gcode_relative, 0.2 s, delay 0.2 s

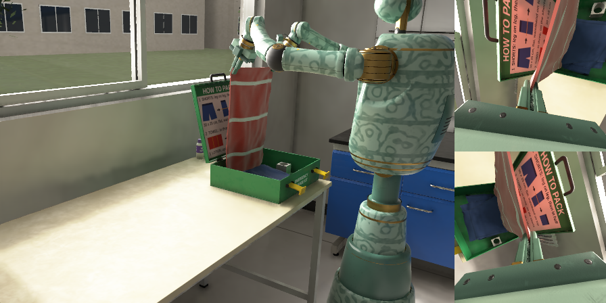R 614 -163 512, 51 24 -83, 86 -11 50, 3. L 649 105 516, 50 -6 -87, -86 11 -50, 3. Base. Camera -403 1665 684, 55 -79 -27, -82 -57 3

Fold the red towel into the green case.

T1 G91 G1 X-9.7 Y1.2 Z-9.4 A0.1 B0.1 C0.0 S0.1
T2 G91 G1 X-11.6 Y0.6 Z-8.6 A0.0 B0.0 C0.0 S0.0
